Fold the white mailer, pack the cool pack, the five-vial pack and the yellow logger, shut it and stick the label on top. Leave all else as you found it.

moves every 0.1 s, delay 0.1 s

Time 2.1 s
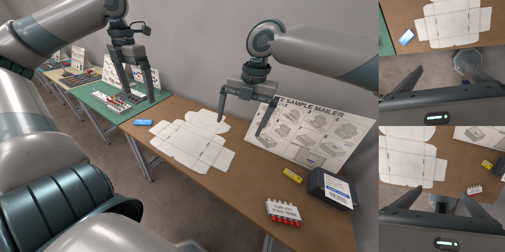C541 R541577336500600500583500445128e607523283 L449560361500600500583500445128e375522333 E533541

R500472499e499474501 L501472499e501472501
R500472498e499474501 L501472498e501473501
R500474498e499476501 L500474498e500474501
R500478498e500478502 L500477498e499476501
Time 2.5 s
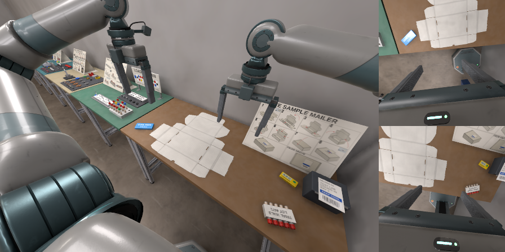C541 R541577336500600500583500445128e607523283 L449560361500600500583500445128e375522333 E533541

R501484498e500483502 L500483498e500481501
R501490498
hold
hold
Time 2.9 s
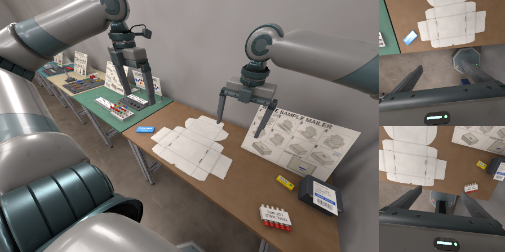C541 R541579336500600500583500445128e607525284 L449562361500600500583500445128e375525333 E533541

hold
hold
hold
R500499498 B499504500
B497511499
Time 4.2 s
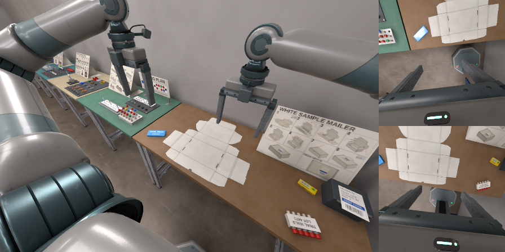C541 R541579336500600500583500445128e606525284 L449562361500600500583500445128e374525333 E533541

B482564494
B481564494
B481564494
B482561494
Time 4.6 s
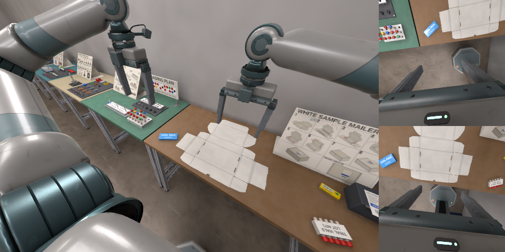C541 R541579336500600500583500445128e607525283 L449562361500600500583500445128e375524333 E533541

B483558494
B484554495
B486549495
B488542496
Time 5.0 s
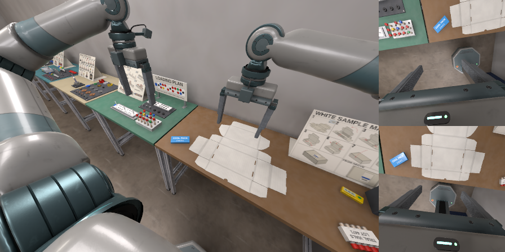C541 R542579336500600500583500445128e608525283 L450562361500600500583500445128e376524333 E533541

B490534496
B492527497
B494518498
B497510499
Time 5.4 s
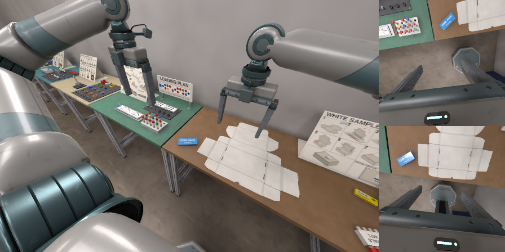C541 R542579336500600500583500445128e609525283 L450562360500600500583500445128e376524333 E533541

hold
hold
hold
hold
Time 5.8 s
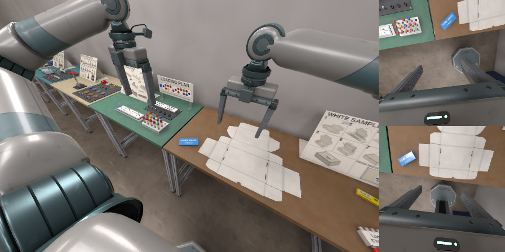C541 R542579336500600500583500445128e607525283 L449561361500600500583500445128e375524333 E533541

hold
E497501
E479504
R502499498 E449509
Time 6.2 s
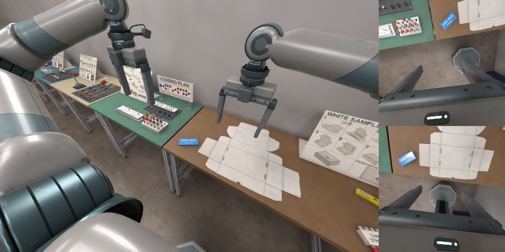C541 R539579337500600500584500446128e606525285 L447562360500600500584500446128e373524331 E532541

E415515
E391520
E384522
E398519
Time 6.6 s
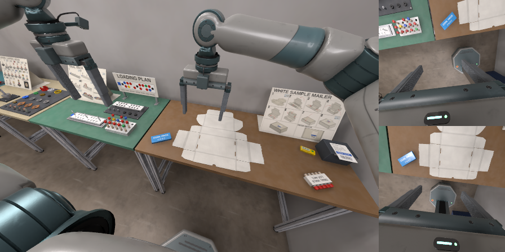C545 R495577345500600500598500482128e576523323 L401560331500600500598500482128e343523277 E510545

E429513
hold
hold
hold
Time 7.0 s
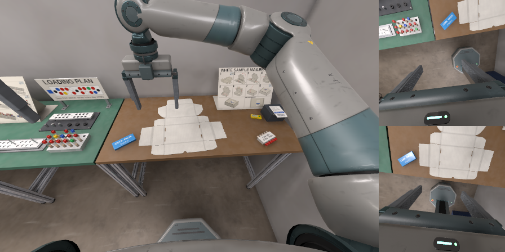C548 R467576342500600500600500506128e551522339 L379559306500600500600500506128e336522239 E496547

hold
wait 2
R510510510500500501460 L512509507500500500460e501500511
R520522522500499501460 L522519516500499500460e503499522
R531536537500499502460 L535532526500499500460e506496533
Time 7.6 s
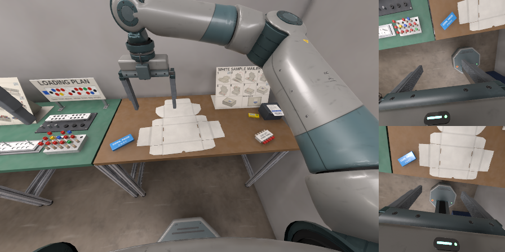C547 R468578343500600500600500507105e554524341 L380560306500600500600500507105e337522241 E496547

R538544546500499502474 L542538533
R543549552500499502500 L548544537
R545552554500498502500 L551547539501499500500
R546555556 L552550540
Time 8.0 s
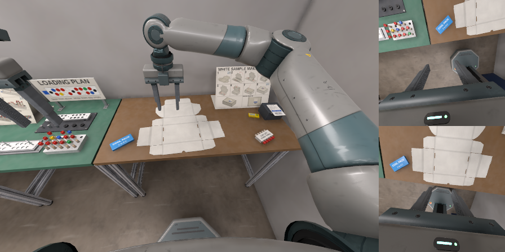C548 R479592358498600499600502508064e566536343 L392573317500600499600500508080e340517255 E496547

R547556557501498502500 L553551541e528484562
R548556558501499502500 L553551542501499499500e533488566
R549557558501499502500 L554551542e537493568
R548557558501499502500 L554551543e540500569
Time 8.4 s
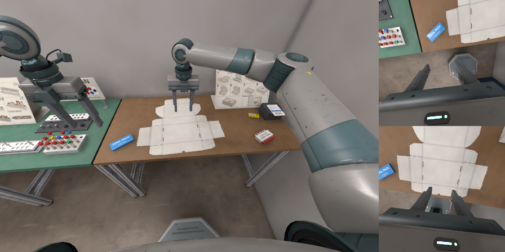C548 R494611377496600499599505510064e576549342 L409590331499600499600501509080e350512276 E496547

R548556559501499502500 L554552542502499499500e543506568
R548556559501499502500 L553551543e547511567
R548556559501499502500 L554551542502498499500
R544557554501498502500 L554551542
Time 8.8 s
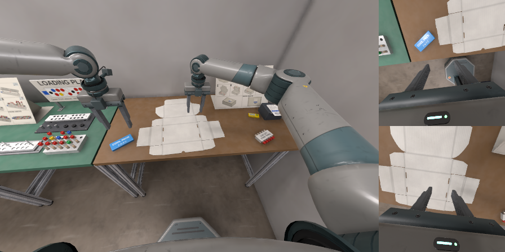C548 R509630397493600498599507511064e578560341 L426607345499600499599501510080e365514297 E496547

R539557547 L554551542
R528556534 L553551543501499500500
R517553521502500500500e475528499 L553551543e558532551
R507539509 L553551543e561537547
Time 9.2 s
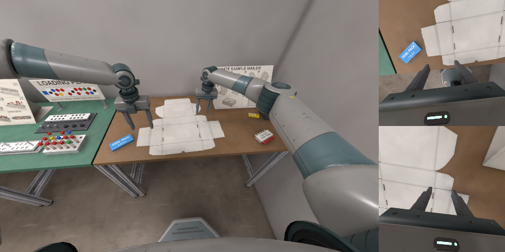C548 R521649412491600497599509513064e572571341 L444625358499600499599501512080e383524316 E496547

R502522502 L553551542502499499500e562540542
L549551539e557544535
L543552535e554545529
L530551525
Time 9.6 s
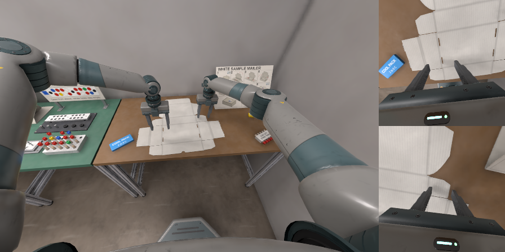C548 R522657413492600499599509513064e570573341 L460642372500600499599500513080e402537328 E496547

L518549516
L507540507
L501528503
L500518500
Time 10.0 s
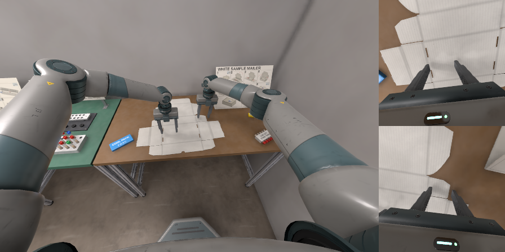C548 R522657413492600499599508513064e570573340 L467658377500600499599500513080e409548331 E496547

L499512500
L500511499
L500513499
L500514499
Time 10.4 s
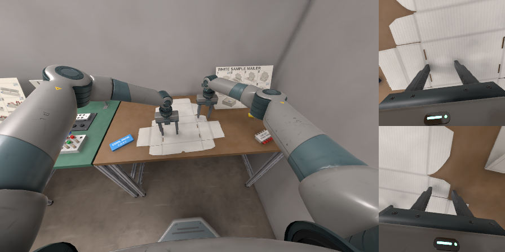C548 R522657414492600499599508513064e570573341 L467661378500600500599500513080e409550332 E496547

hold
hold
hold
hold
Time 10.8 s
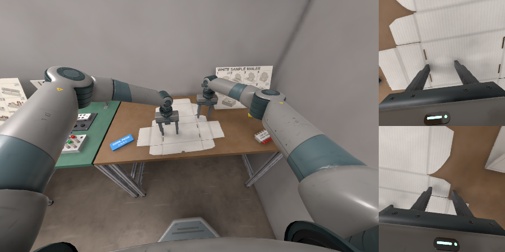C547 R522657414492600499599508513064e569574342 L467661379500600500599500513080e409550333 E496547

R500507501
R499513501
R497513501
R495508500
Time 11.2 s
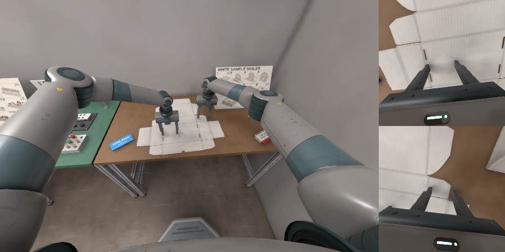C547 R522660415492600499599508513064e567575342 L467661379500600500599500513080e409550333 E496547

R493503499
R492501499
R492500499
hold
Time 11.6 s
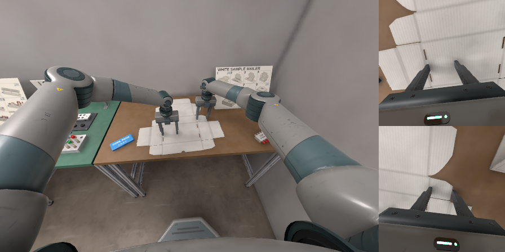C547 R520661414492600499599508513065e565576342 L466661379500600500599500513080e409550333 E496547

R495495499 L500514499
R494489499
R493483499
R491479499
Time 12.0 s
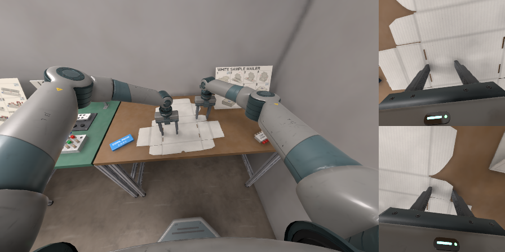C547 R520658414493600499599507513065e566574342 L466661379500600500599500513080e409550333 E496547

R488478498
R486478498
R483479498
R483482498
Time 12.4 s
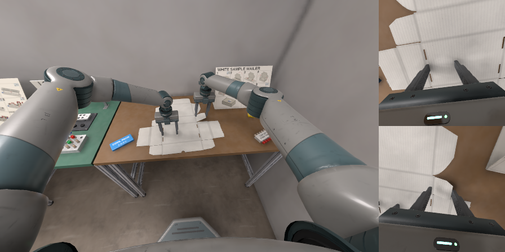C547 R517651414493600499599507513065e566571343 L466661379500600500599500513080e409550333 E496547

R494488499500500503500
R508497501500500504500
R520513503499500505500
R523524503499500504500e512511496
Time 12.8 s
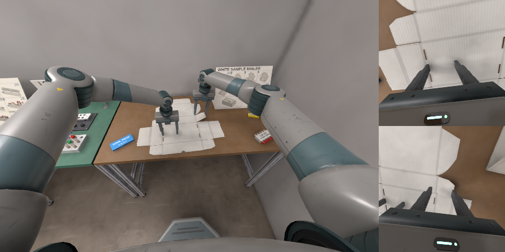C547 R518649414490600499599510513064e569570343 L467661379500600500599500513080e410550333 E496547

R514529502499500504500e503514496
R503526500500500503500
R493517499
R487507498
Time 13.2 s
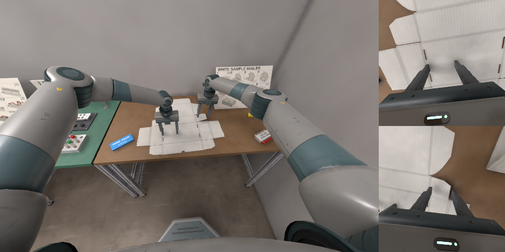C547 R521657414486599498598514513064e570574342 L467661379500600500599500513080e409550333 E496547

R486496499
R486488498
R482482498
R478480497 L500514499500500500500
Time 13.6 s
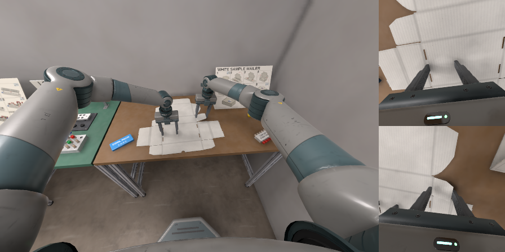C547 R518655414487599499598513512066e568573342 L466661379500600500599500513080e409550333 E496547

R472479496
R467482495
R465485495
R463490495
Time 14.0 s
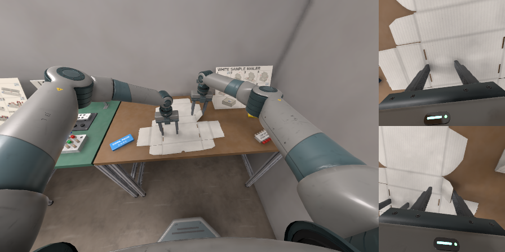C547 R509648413487599499598513513064e564570343 L467661379500600500599500513080e409550333 E496547

R461498495
R460507495
R463516495
R468522496
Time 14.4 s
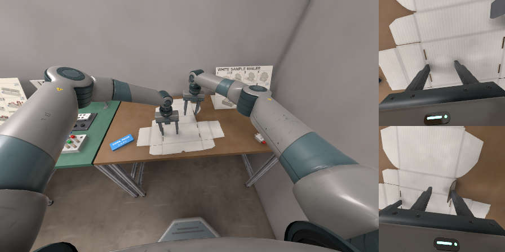C547 R496649411487599499598513513064e554571343 L467661379500600500599500513080e409550333 E496547

R477526497500500499500
R485527498
R492520499
R498509500
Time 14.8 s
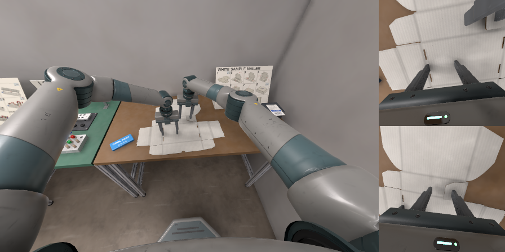C547 R490657410488599498598513513064e544575342 L467661379500600500599500513080e410550333 E496547

R506488501e506491503
R515471502e521481506
R527462504500500499500
R535462504500500498500
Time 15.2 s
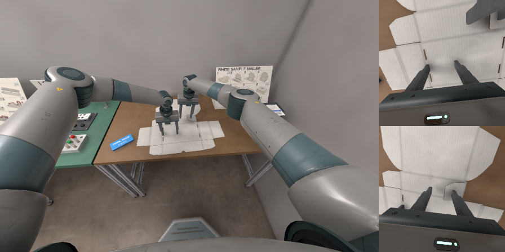C547 R493651411488599499598512513064e550571343 L467661379500600500599500513080e410550333 E496547

R535462504500500497500
R530461501500500497500
R529470487
R532482470e560489496
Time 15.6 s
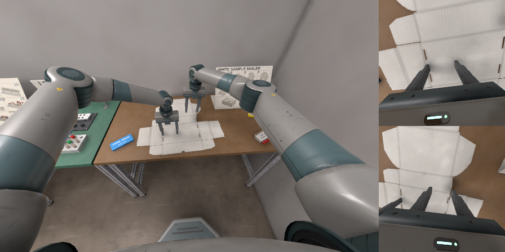C547 R503638411491600500599509513064e561564344 L467661379500600500599500513080e410550333 E496547

R537495452e575495491
R540501441
R540507431
R538514421
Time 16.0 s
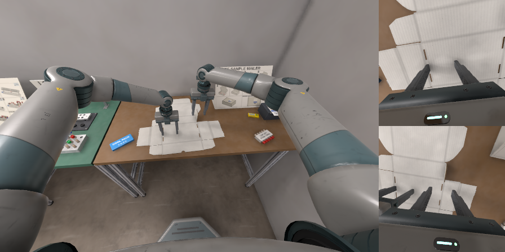C547 R516637394492600501599508513064e587562340 L467660379500600500599500513080e409550333 E496547

R535522414e569511472
R533530411e562514470
R528538422
R519546445
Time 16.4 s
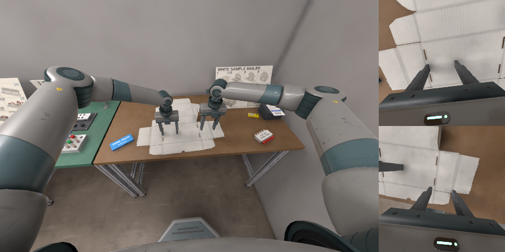C547 R527645367491600501599508513064e609567331 L466661379500600500599500513080e409550333 E496547

R510543470
R503530488
hold
hold
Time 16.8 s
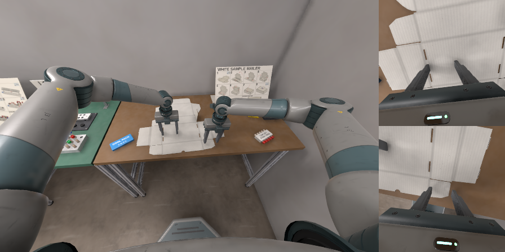C547 R530656359491600499599509513064e612573327 L466661379500600500599500513080e409550333 E496547

hold
R500501500
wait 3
R499501501
hold
hold
R500500501
hold
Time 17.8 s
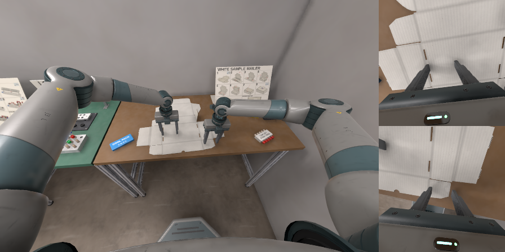C547 R530657359491600499599509513064e612573328 L466660379500600500599500513080e409550333 E496547

hold
R499507500
R498513500
R497513500
R495508500
R493503499
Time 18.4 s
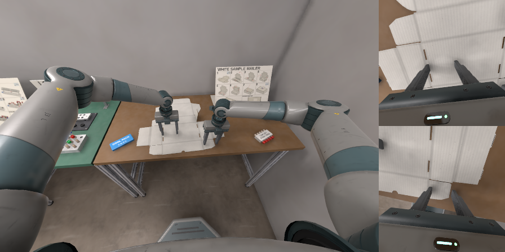C547 R529660359491600499599509513064e611575328 L466660379500600500599500513080e409550333 E496547

R490501499
R491501499
hold
R494495499
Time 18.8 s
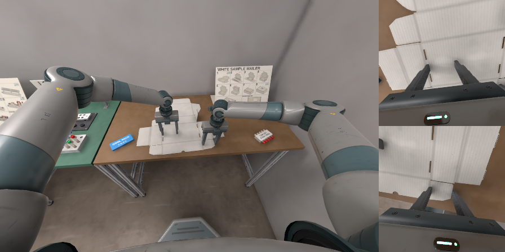C547 R527660359492600499599508513066e609575329 L466661379500600500599500513080e409550333 E496547

R494489499
R492483499
R490480499
R488479498e496487505
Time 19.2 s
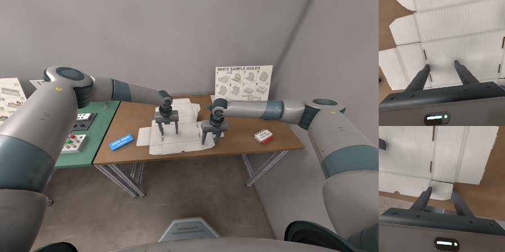C547 R527657359493600499599507513066e609573329 L466660379500600500599500513080e409550333 E496547

R485478498e494487506
R482479498
R482481498
R493489499500500503500
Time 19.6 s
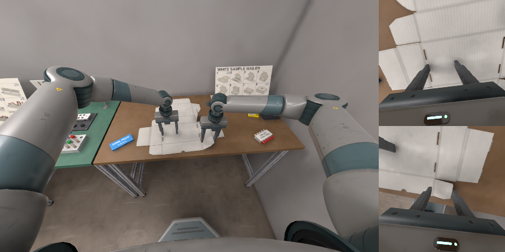C547 R524650359493600499599507513066e607569331 L466661379500600500599500513080e409550333 E496547

R508498501500500504500
R519513503499500505500
R522524503499500504500
R514529502499500504500
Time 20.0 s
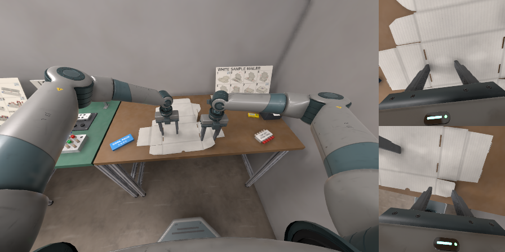C547 R527650359490599499599510513064e612570328 L467661379500600500599500513080e409550333 E496547

R503526501500500503500
R492517499
R486507498
R485496498
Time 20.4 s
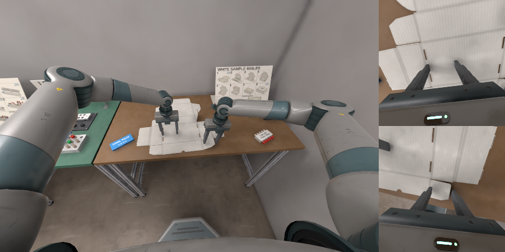C547 R528658359486599499598514513064e612575327 L466661379500600500599500513080e409550333 E496547

R486488499
R482482498
R478480497
R471480496e484490511
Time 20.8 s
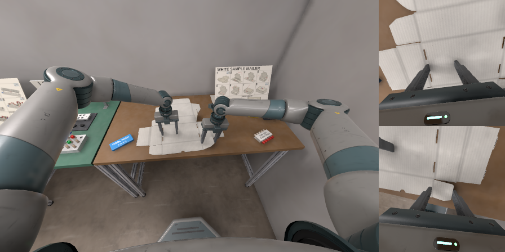C547 R524654359488599499599512512066e609573329 L466661379500600500599500513080e408550333 E496547

R467482496
R464486496
R463489496
R460498496
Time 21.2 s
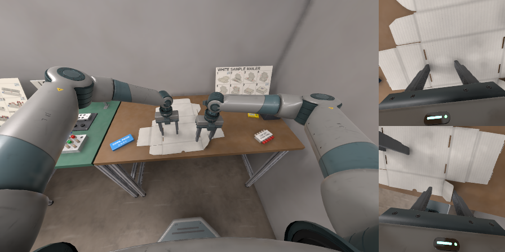C547 R514648357487599499598513513064e602571333 L467661379500600500599500513080e409551333 E496547

R459506495
R462516495
R468522496
R477526497500500500500
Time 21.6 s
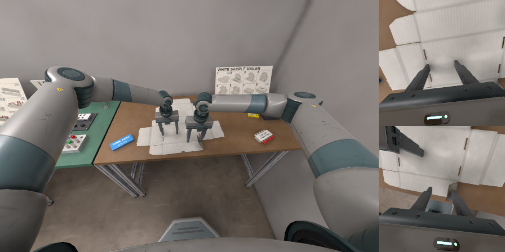C547 R502650356487599499598513513064e591574337 L467661379500600500599500513080e409551333 E496547

R484527498500500499500e481514503
R492520499
R497509500
R505488501
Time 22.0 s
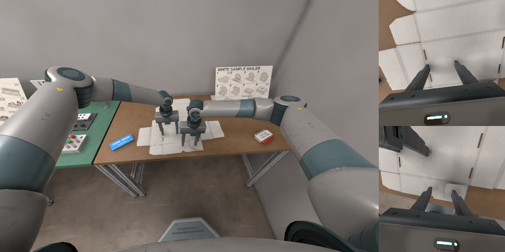C547 R497658355488599499598512513064e586577338 L467661379500600500599500513080e409550333 E496547

R513472503
R526462504500500499500
R535461505500500498500 L500512499
R535462505500500497500e521484495 L499499500e501497500
